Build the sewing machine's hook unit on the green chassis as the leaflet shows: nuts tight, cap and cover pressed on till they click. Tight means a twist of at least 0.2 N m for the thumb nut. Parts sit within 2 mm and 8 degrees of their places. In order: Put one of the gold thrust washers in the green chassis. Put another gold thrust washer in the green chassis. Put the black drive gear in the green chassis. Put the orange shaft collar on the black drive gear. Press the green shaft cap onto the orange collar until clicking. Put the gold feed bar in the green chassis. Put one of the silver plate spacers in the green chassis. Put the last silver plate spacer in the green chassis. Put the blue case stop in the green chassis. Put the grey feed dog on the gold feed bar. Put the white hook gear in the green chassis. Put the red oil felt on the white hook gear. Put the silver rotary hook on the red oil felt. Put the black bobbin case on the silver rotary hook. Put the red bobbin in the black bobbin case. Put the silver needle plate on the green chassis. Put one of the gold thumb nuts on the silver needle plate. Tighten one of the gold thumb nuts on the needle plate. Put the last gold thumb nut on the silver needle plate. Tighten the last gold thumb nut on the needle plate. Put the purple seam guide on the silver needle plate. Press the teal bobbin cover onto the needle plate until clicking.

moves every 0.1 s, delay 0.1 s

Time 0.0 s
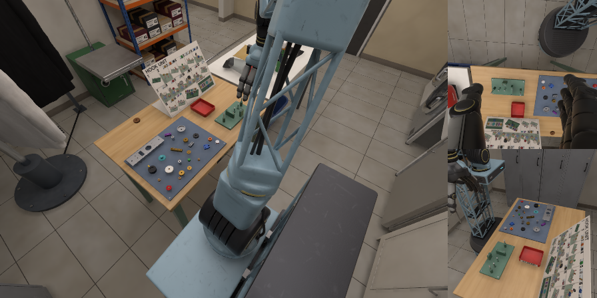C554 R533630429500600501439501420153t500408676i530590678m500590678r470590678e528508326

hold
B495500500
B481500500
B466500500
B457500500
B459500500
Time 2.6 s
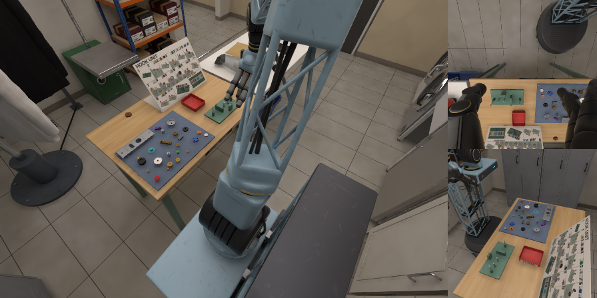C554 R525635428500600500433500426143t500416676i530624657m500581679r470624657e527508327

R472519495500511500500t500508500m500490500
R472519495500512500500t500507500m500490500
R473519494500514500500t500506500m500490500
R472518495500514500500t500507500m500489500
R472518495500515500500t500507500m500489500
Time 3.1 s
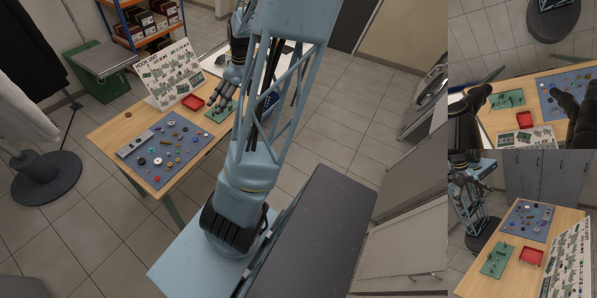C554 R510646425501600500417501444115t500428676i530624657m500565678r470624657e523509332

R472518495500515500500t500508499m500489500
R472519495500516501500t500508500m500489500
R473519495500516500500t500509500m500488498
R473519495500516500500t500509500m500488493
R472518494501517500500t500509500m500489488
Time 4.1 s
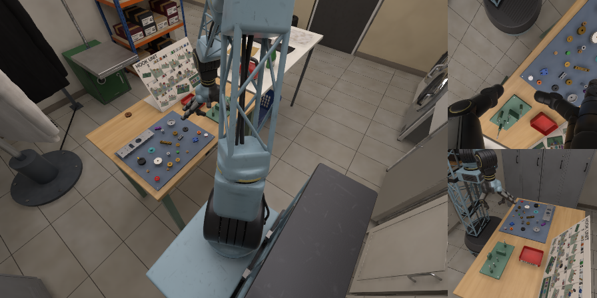C554 R480666420500600500400500504054t500453673i530624657m500530660r470624657e510513345

R472519495500517500500t500510486m500495500
R472518495501517500500t500509491
R472518495501516500500t500508496m500497500
R473518495500516500500t500507499
R472519495500515500500t500506501
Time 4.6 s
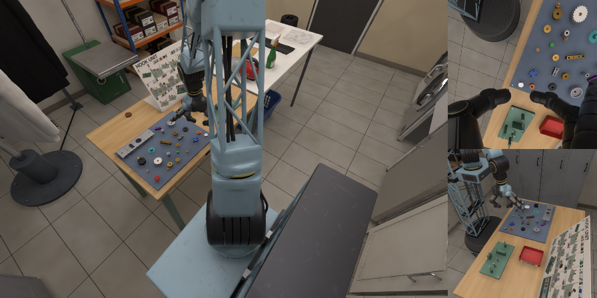C554 R465676418500600500406500535032t500468657i530624657m500523660r470624657e499517352

R473519495500515500500t500506501
R473519495501514501500t500503500i500499500m500496499r500499500e481510512
R473519495501513501500t500501500i500500499m500499500r500500499
R474520495500513500500r500501499
R474520495500512500500t500501500i500505496m500502500r500505496
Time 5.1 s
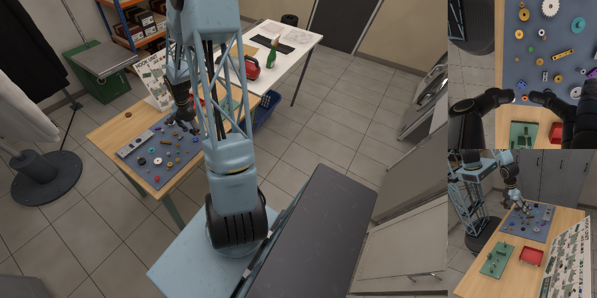C554 R451687415500600500419500559024t500474658i530620661m500521660r470620661e487522359

R475522495500510500500i500505496
R477522496501509500500m500501500r500503497
R482522497501508500500
R487519498500505501500
R495512498500502501500
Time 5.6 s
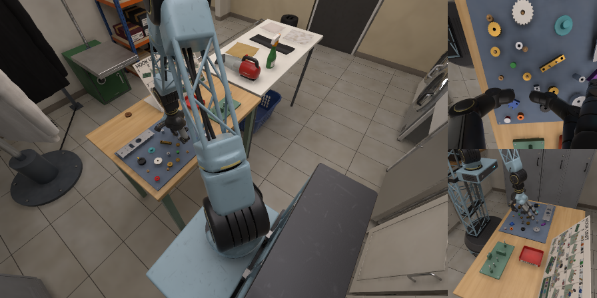C554 R439698414500600500431500573025t500474658i530624657m500523660r470625657e474529364

R498505500
hold
R500500499
hold
hold
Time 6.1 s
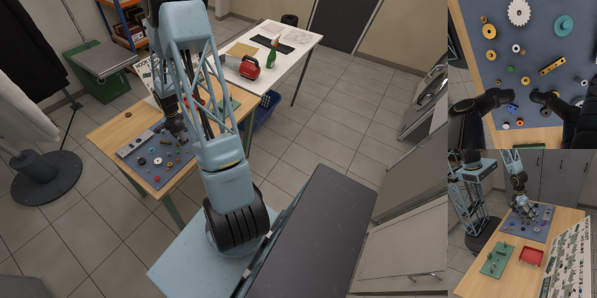C554 R438701413500600500432500573025t500475658i530624657m500523660r470625657e472531366

R497505500
R495511500
R493515500
R493515500
R495515500
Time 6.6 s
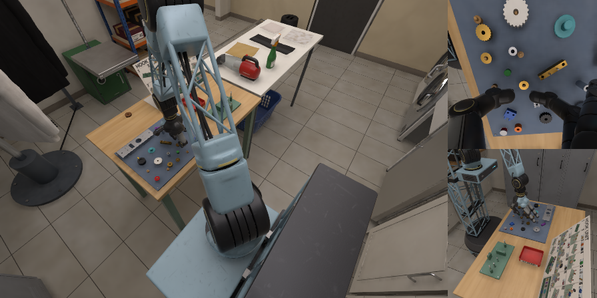C554 R436705413500600500432500573025t500475658i530624657m500523660r470625657e470534368

R498513500
R500510500
R500507500
R500504500
hold
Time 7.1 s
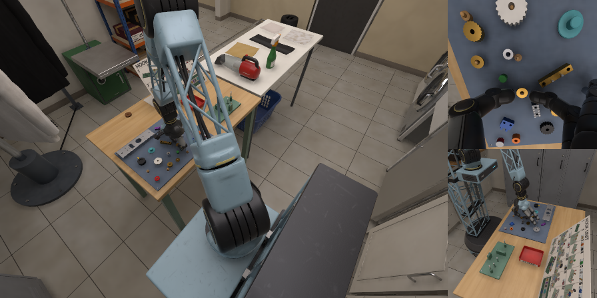C554 R435711413500600500432500573025t500475658i530624657m500523660r470625657e466539372

hold
Rt500502500m500499500
Rt500505500m500495500
Rt500505500
Rt500504500m500495500
Rt500503500m500495500
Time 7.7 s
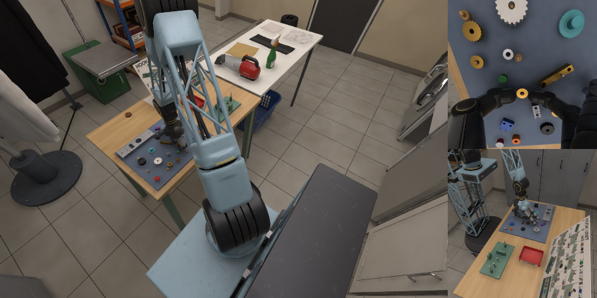C554 R435711413499600500432500573018t500478658i530624657m500519660r470625657e466539372

Rt500503500m500495500
Rt500504499m500495500
Rt500500499m500498499r500499501
Rt500501498i500496503m500496497r500493506
Ri500493506
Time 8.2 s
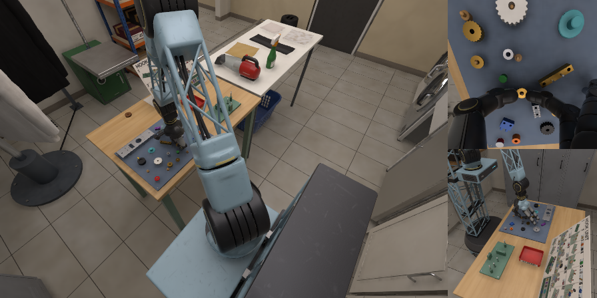C554 R435711413499600500432500573013t500480659i530624657m500516661r470625657e466539372

Rt500504498i500493506m500495498r500492506
Ri500492506r500492506
Ri500493505r500492506
R500498500r500492505
R500491500t500503499i500494504r500494504
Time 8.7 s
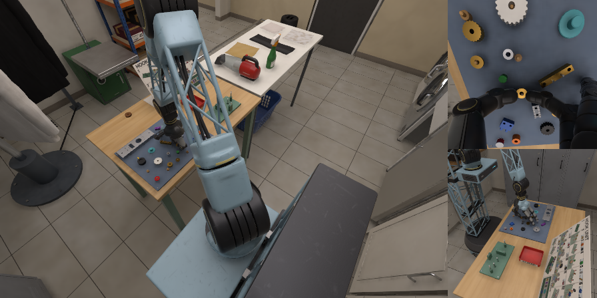C554 R435711413500600500432500573013t500480658i530613666m500516661r470613666e466539372

R500482500500501500500r500495503
R501470501500503500500
R503462503500506500500i500497502
R511457514500515500500
R521458526500525499500
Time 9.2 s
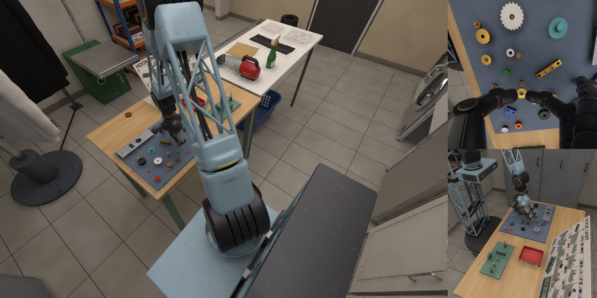C554 R435699414499600500435499576013t500480658i530608670m500516661r470606671e470531365

R530468538499533499500
R536481544499538500500
R539491548500543500500
R540496548500545500500e505511516
R538499546500545500500e503514519
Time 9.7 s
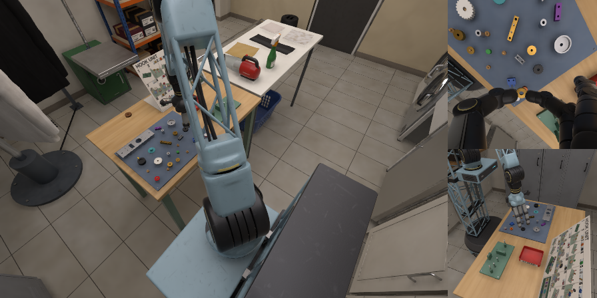C554 R452685433500600500493500600013t500480658i530606671m500515661r470606671e476527363

R538500546500546500500e499516519
R538500546500546499500e497518519
R538500545501545499500
R539501547501545499500
R540501548501544499500
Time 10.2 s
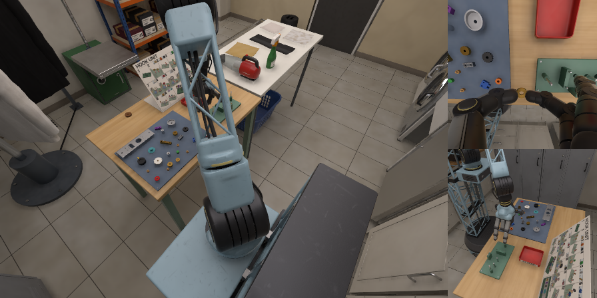C554 R472684458499600499571501571013t500480658i530606671m500515661r470606671e476537373

R540501549501541500500
R540502548501537500500
R538508545501531499500
R532517539501525499500
R519528523501514500500
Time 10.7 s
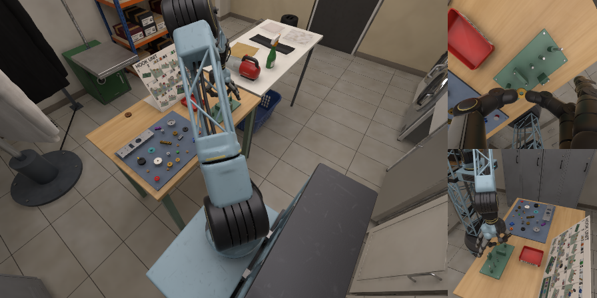C554 R493685483499600500600501505012t500480658i530606671m500515660r470606671e477553388

R507534508
R501530500
R499521499
R499511499501500500500
R499504499
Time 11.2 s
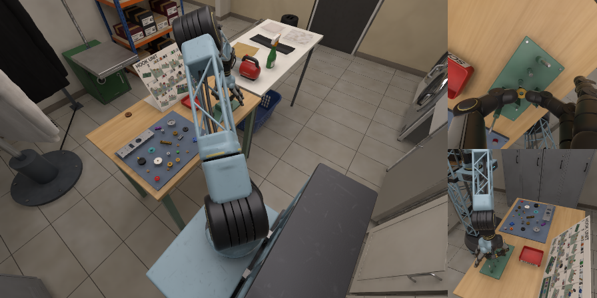C554 R499700490499600500600501493012t500480658i530606671m500515660r470606671e479565396

hold
hold
hold
R499503501500500499500
R498506501
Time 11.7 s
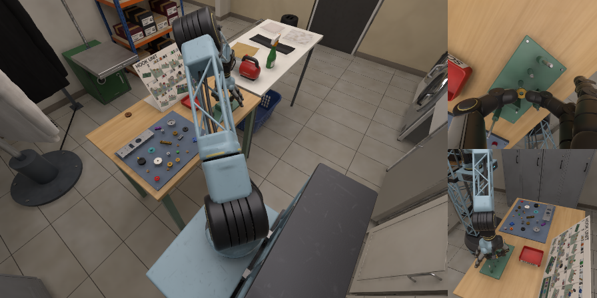C554 R499701490499600501600501492012t500480658i530606671m500515660r470606671e479566396

R498506501
R499504500
R500503500
R500503500
R500503500
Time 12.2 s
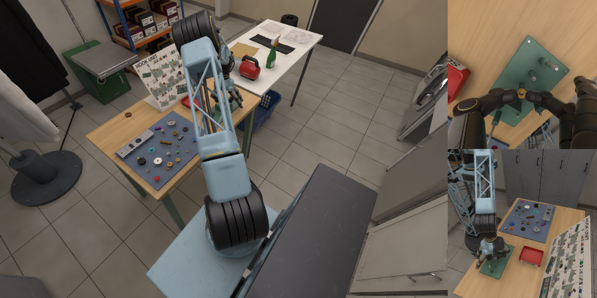C554 R498704490500600501600500492012t500480658i530606671m500515660r470606671e478568397

R500504500
R500507500
R500509500
R500510500
R500510500
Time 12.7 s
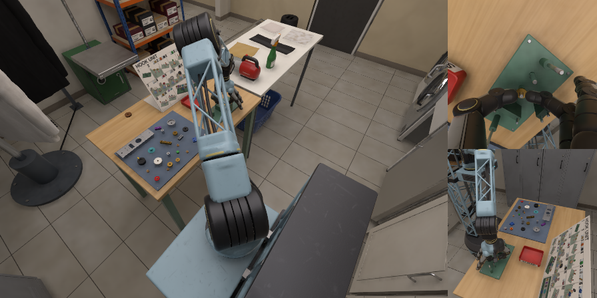C554 R498707490500600501600500492012t500480658i530606671m500515660r470606671e478570398

R500507499
R500504500
hold
Rm500495497
hold
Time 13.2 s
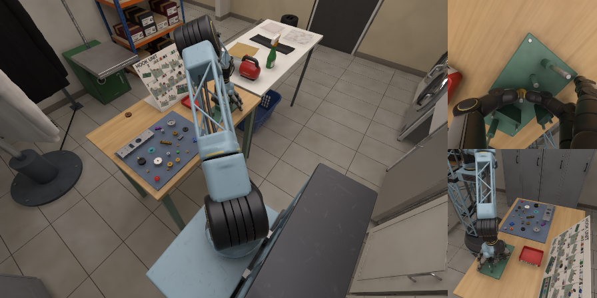C554 R498710490500600501600500492012t500480658i530606671m500515660r470606671e478572399

hold
Rt500501500m500497499
Rt500500499m500500501
Rt500499500m500501500
hold
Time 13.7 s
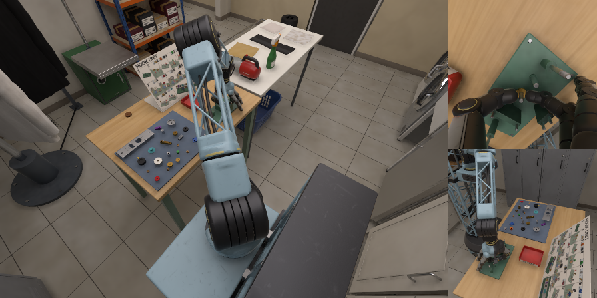C554 R498710490500600501600500492013t500480658i530606671m500515661r470606671e478571399

Rt500498500m500502500
Rt500498500m500502500
Rt500497500m500503500
Rt500498500m500503500
Rt500499500
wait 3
R500489499
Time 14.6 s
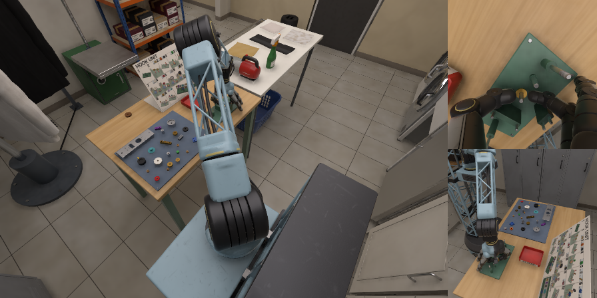C554 R498710490500600501600500492020t500477658i530606671m500520661r470606671e478572399

R500476499
R500461500i500506496m500501500r500506496
R498454497i500512492m500502500r500512492
R491457484t500498500i500514490m500503500r500514490
R482465467i500511491r500512491
